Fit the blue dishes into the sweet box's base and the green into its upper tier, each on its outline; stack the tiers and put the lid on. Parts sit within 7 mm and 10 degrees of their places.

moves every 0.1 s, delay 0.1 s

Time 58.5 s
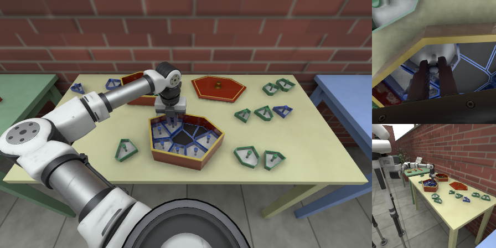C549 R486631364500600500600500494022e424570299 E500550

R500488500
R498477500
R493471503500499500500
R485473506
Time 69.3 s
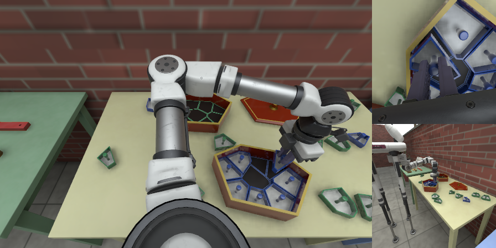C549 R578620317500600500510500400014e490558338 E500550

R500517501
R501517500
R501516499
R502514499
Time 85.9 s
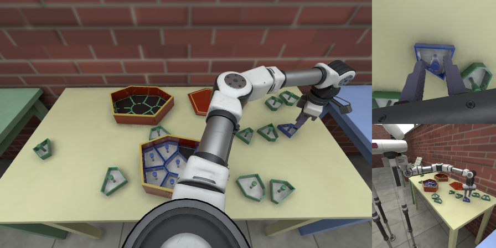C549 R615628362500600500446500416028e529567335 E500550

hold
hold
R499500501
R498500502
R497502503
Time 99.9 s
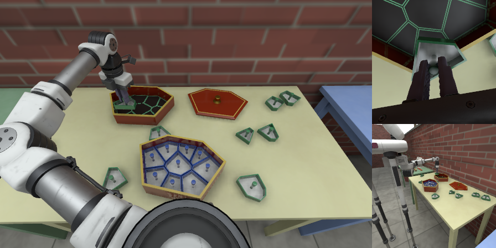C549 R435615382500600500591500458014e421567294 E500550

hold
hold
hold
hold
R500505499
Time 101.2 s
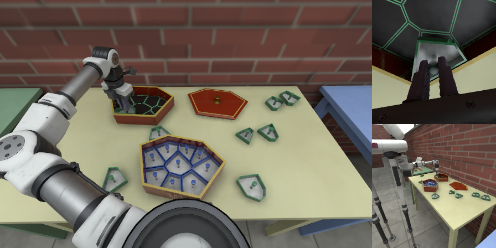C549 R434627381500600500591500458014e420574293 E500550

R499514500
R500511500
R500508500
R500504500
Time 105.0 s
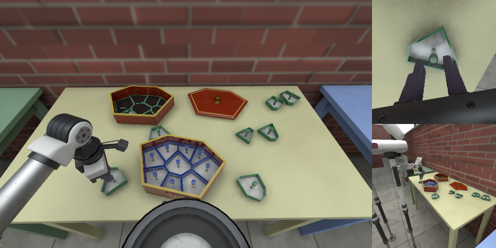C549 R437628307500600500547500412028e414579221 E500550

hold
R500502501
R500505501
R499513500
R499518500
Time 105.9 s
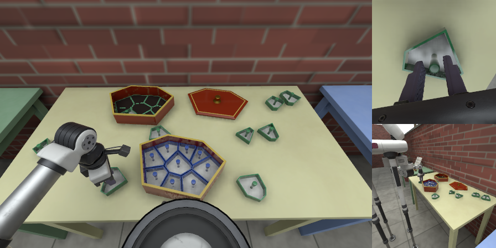C549 R436636308500600500547500412027e415583220 E500550

hold
hold
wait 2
R500492501
R501481505500498500500e497493506
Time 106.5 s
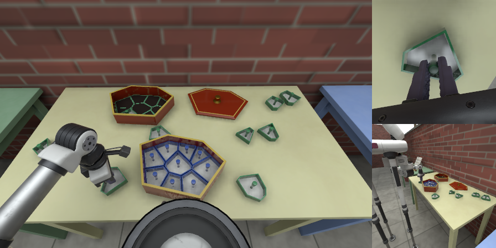C549 R436636308500600500547500412014e415583221 E500550

R504463515500491500500e493484522
R507450527499484500500
R510448540499476500500
R512456549500471500500e493448555
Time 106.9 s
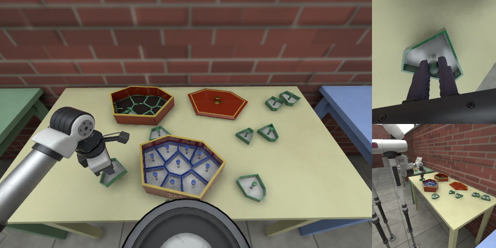C549 R438621315500600499560500420014e411574234 E500550

R514471553500469500500e497454555
R514485554501469500500
R514497554501468500500
R514501554500468500500
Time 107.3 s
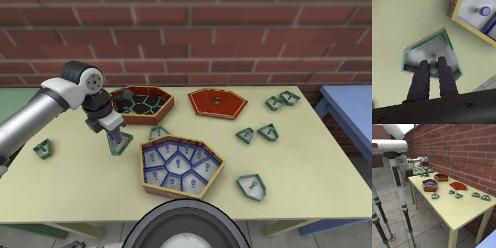C549 R444610336501600500588499452014e411560256 E500550

R514501554500468500500
R514501554500468501500
R513500554501468501500
R513501554501468501500
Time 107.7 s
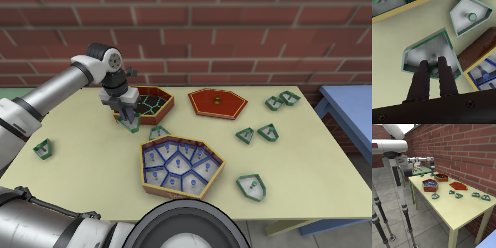C549 R450610358500600499600500494014e416556278 E500550

R512505552501469500500
R511510547500472500500
R508512535500479501500
R505512523500487501500
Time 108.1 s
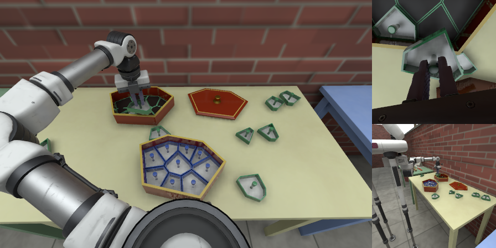C549 R455612378501600499594499535014e424556295 E500550

R501508511501494501500
hold
hold
hold
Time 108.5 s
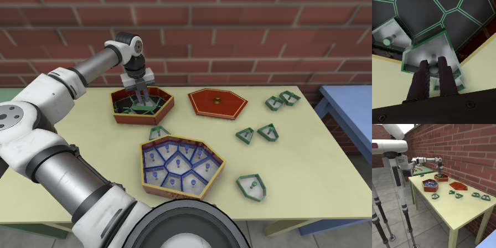C549 R456615382500600500591500542014e425557297 E500550

hold
R501506500
R501512500500499500500
R502516500
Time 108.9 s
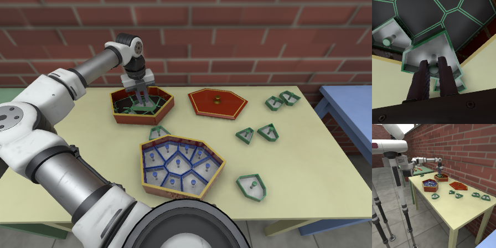C549 R456617382500600500591500542014e425558298 E500550

R502516500
R502517499
R501518499
R500518499
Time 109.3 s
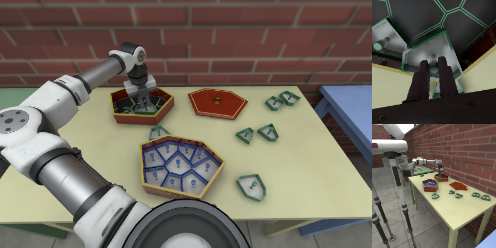C549 R457624382500600500590500543014e425562298 E500550

R500516499
R499515498
R499514498
R499511498
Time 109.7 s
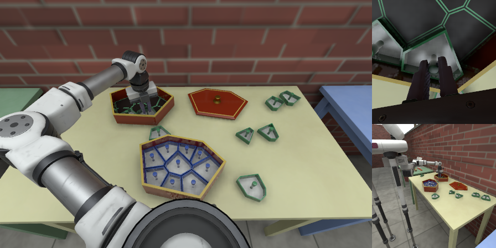C549 R456630381500600500590500543014e424564298 E500550

R499508498
R499504499
hold
hold
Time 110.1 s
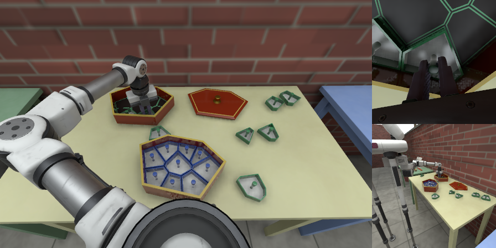C549 R456633381500600500590500543014e424566297 E500550

R500501500500500500514
hold
hold
R500498500
R500488500
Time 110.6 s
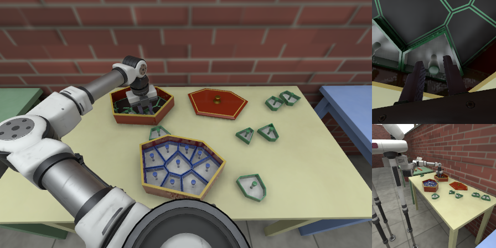C549 R456633381500600500590500543028e424566297 E500550

R501477500
R507470499
R515472498e503489502
R530482496
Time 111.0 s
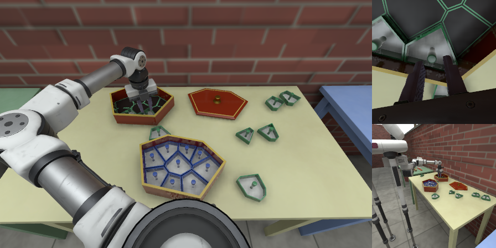C549 R459623380500600501590500543028e424561297 E500550

R543493493500499500500
R553499492
R556500491500498500500
R558500491
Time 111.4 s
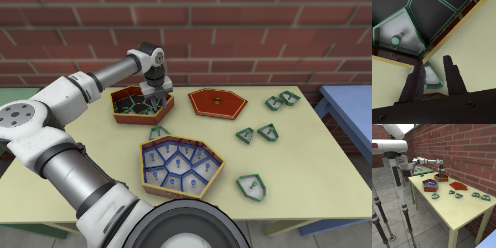C549 R475621378500600501590500544028e427559301 E500550

R558500490499499499500
R558500491499499499500
R558500491
R558500491500499500500
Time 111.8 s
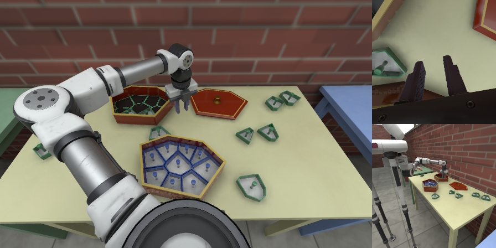C549 R499621374500600500589500546028e434558309 E500550

R558500490500498500500
R558500491e529501525
R558500491500499500500
R557500491500499500500
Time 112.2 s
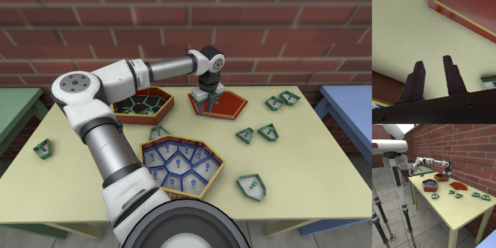C549 R525621370500600500588500547028e449557322 E500550

R558500491500498500500
R558500491
R558500491
R557500491500499499500
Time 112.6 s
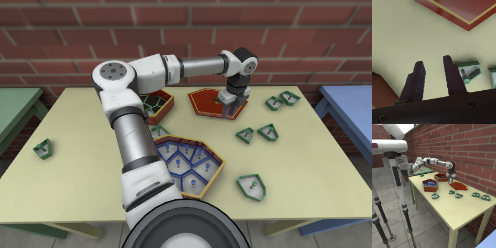C549 R546621367500600500587500549028e462556329 E500550

R557500491
R558500491500498500500
R558501491
R555507491501499500500
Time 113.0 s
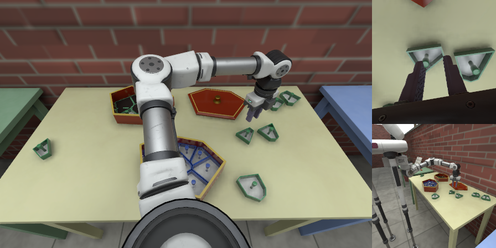C549 R572621362500600500586500551028e486556337 E500550

R550514492501499499500
R537518494
R524517496500499500500
R511511498
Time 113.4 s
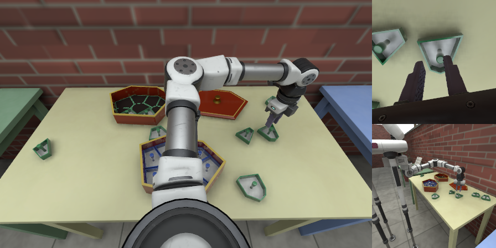C549 R587627360500600500586500552028e501560339 E500550

Re504506501
hold
hold
hold
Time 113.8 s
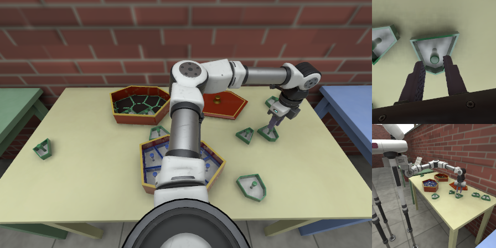C549 R589628360500600500585500552028e502561339 E500550

R500502501
R500505501
R501512500
R501517499
R501518499
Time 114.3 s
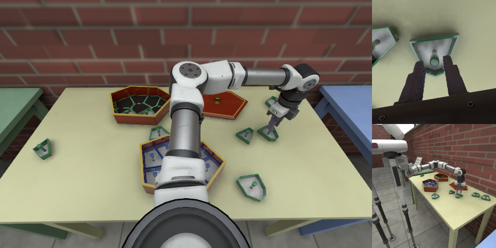C549 R589631360500600500585500552028e502564339 E500550

R500513500500500500472
R501507500
R500503500
R500501500
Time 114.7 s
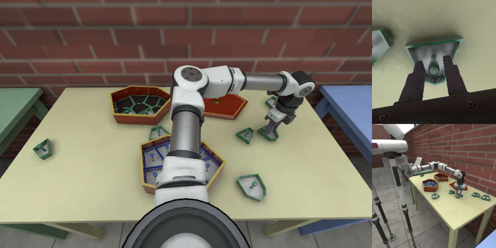C549 R589636360500600500585500552020e502565339 E500550

hold
hold
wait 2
R500491500
R499479501500501500500
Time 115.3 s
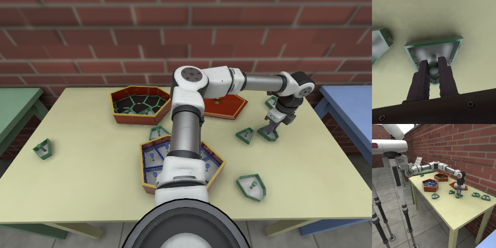C549 R589636360500600500585500552014e502565339 E500550

R493460502500505500500
R483449504500510500500
R467451509500520500500
R452462513500529500500
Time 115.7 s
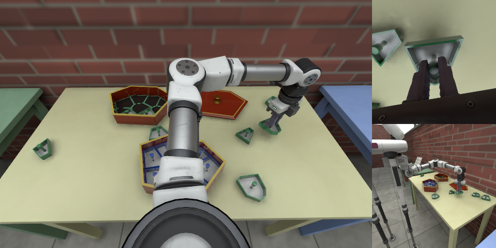C549 R586623360500600500589500546014e499558338 E500550

R441479516499535500500
R437492517499537500500
R435500518500538500500
R435501518500539500500
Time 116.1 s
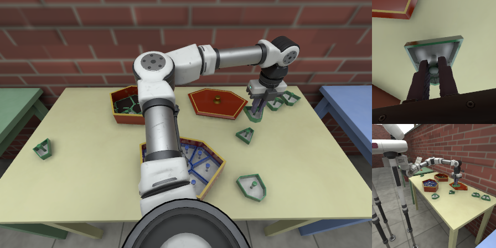C549 R561612367500600500600500497014e474555334 E500550

R435500517500540500500
R436500517500540500500e456511482
R436500517500539500500e459512481
R436500518500539500500
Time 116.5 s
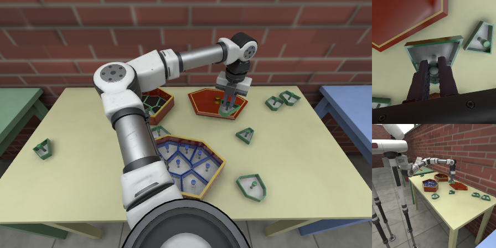C549 R535612374501600500584499445014e456559327 E500550

R436499518500539500500
R435500517500539500500
R435500517500540501500
R435500517500540500500
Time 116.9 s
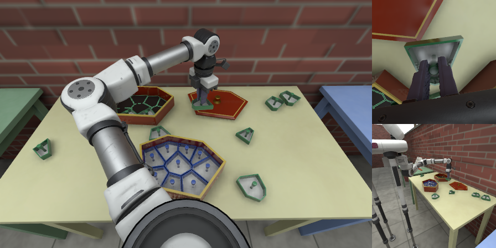C549 R509613381501600500544499410014e443563319 E500550

R436500518500540500500
R436500517501539500500
R439502517501537500500
R444504515500534500500
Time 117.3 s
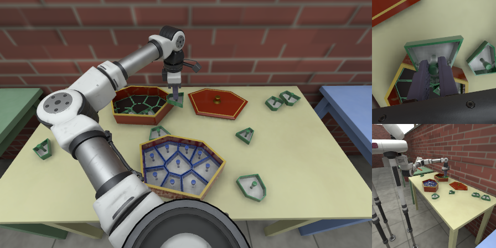C549 R483613388500600500491500400014e435565312 E500550

R458506512500526501500
R474506507501517501500
R488504503501509500500
R496501501500503500500
